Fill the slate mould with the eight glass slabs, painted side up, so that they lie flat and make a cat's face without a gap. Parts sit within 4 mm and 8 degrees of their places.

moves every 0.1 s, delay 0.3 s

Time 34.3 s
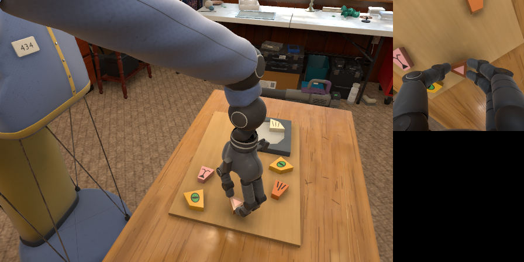C536 R524639376500600500553500415034t500472676i515527677m485529677e445495322

R506498526500547500500e513516507
R506499526500549500500
R506498526500549500500
R506499526501549500500
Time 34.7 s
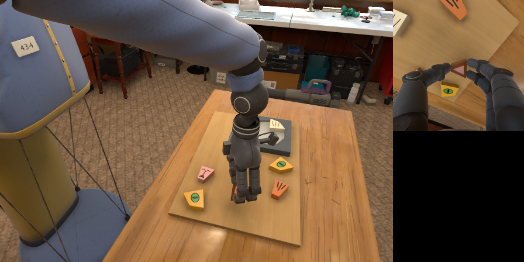C536 R525635383500600500511500401034t500472676i515527677m485529677e448497324

R506498526501549500500e513518509
R506499526500549500500
R506498527500549500500
R506499526500549500500
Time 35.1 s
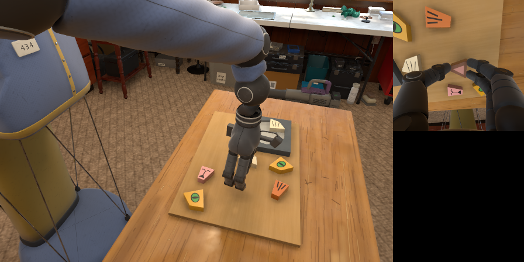C536 R528635393500600500443500418034t500472676i515527677m485529677e453504327

R506499525500549500500
R506499526500549500500e513516513
R506499526500549500500e514515516
R507498527500548500500e514515517
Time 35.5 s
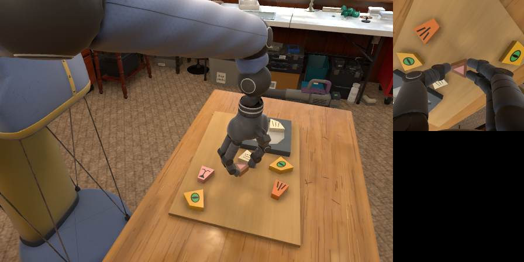C536 R531634404500600500403500475034t500472676i515527677m485529677e458511331

R506499526500548500500
R506498526500549499500
R506499525500549499500
R506499526500549500500
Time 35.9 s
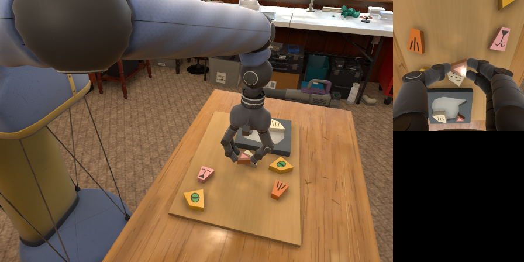C536 R534635414500600500410499544034t500472676i515527677m485529677e464517337

R506499527500549500500e513514521
R506499526500549500500e512512521
R506498526500548500500e511507521
R505499524500547501500e511500524
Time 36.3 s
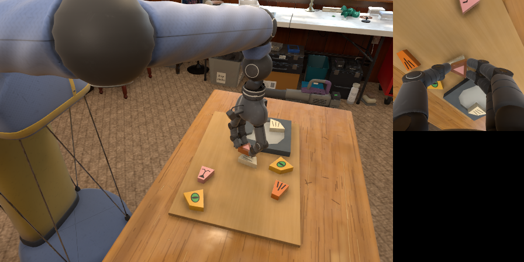C536 R536635423500600500453500588034t500472676i515527677m485529677e469525344

R505499524500545501500e511501525
R506499524499545502500e511498528
R506499525499546503500e511492532
R506498525498547503500e510489533
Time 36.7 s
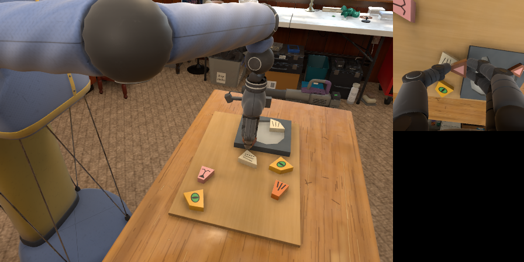C536 R539634435499600500530500595034t500472676i515527677m485529677e473526353

R506499524498546504500e509486535
R506500522498541504500e507479536
R505501519497535503500e506478537
R503500513497524502500e504485528
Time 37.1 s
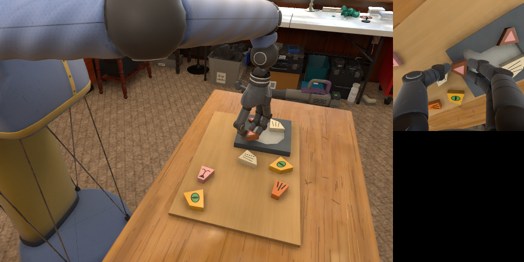C536 R542635444495600500577504563034t500472676i515527677m485529677e478523366

R501499507499513502500e502493516
R500499502500505501500e501498507
hold
hold
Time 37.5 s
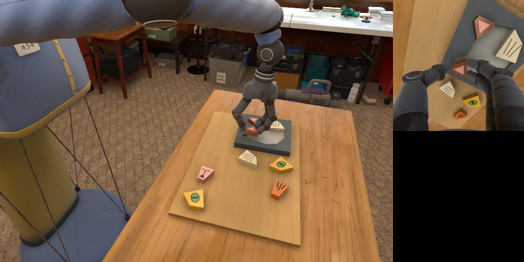C536 R544635453489599499599511509034t500472676i515527677m485529677e480514380

hold
hold
R499499501
hold
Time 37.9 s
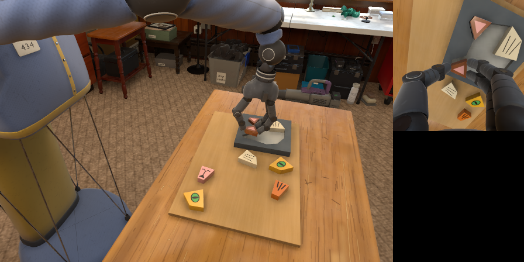C536 R544635453488599500599512505034t500472676i515527677m485529677e480513381

hold
R499500501
R499501501500502500500
R499503501500504500500
R499504501500504500500
R499505502500504500500
R499505502500503500500
